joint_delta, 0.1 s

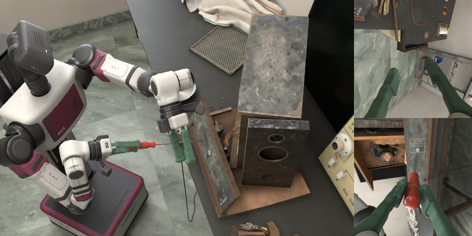R joints 35 3 143 -140 106 -69, 394 1 200, 63 68 -38, -48 -4 -88, 21. L joints 93 14 51 -138 91 96, 617 -40 358, 54 -54 -65, 67 -19 72, 48. Torso joints 591. Camera 933 -523 1349, -33 48 -81, 88 46 -8

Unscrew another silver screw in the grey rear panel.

R510491507484521774479 L499501503500501501500
